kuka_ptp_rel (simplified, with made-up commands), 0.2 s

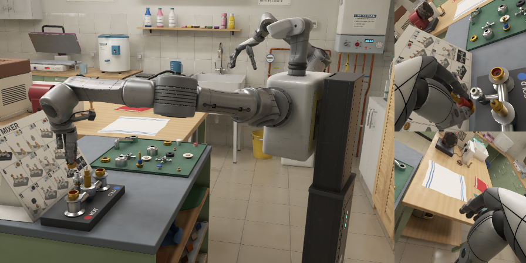R joints 26 98 16 111 -84 93 -150, 445 -400 1238, 0 0 -100, 100 0 0, 104, tips 9 -10 133, 25 112 135, 7 113 135, -11 113 131. L joints 59 100 -62 86 131 -59 -49, 566 597 1035, 0 0 -100, -74 67 0, 9, tips 17 -39 134, 25 -65 135, 6 -63 134, -11 -47 60. Torso joints 697. Base. Camera -352 1361 1464, 49 -82 -28, -86 -52 2

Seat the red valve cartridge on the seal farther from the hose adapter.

R: PTP_REL {A1 0.05, A2 0.04, A3 -0.11, A4 -0.02, A5 0.01, A6 -0.06, A7 -0.01}
L: PTP_REL {A1 -3.16, A2 5.85, A3 -0.83, A4 2.42, A5 2.60, A6 3.72, A7 0.97}
L: GRIP(0.0)
L: SET_index({index_x 0.3, index_y 1.1, index_z -0.1})
